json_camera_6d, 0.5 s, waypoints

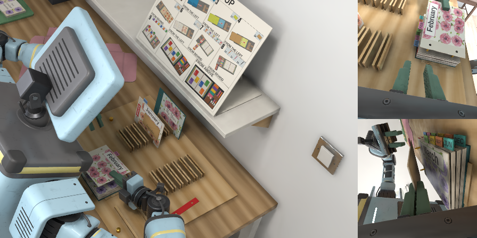R -209 182 1601, -71 -43 56, 0 79 61, 1. L -289 23 1739, 38 92 -1, -81 33 -48, 24. Base. Camera 1380, 10 -69 -72
{"right": {"position": [-0.209, 0.182, 1.601], "rotation": [0.704, -0.434, 0.561, 0.001, 0.792, 0.611], "gripper": 0.001}, "left": {"position": [-0.289, 0.023, 1.739], "rotation": [0.441, -0.190, -0.877, -0.811, 0.334, -0.480], "gripper": 0.024}, "base": [0.000, 0.000, 0.000]}

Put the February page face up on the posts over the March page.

{"right": {"position": [-0.212, 0.189, 1.612], "rotation": [0.705, -0.435, 0.560, 0.001, 0.790, 0.613], "gripper": 0.000}, "left": {"position": [-0.231, -0.032, 1.814], "rotation": [0.381, -0.450, -0.808, -0.798, 0.282, -0.533], "gripper": 0.024}, "base": [0.000, 0.000, 0.000]}
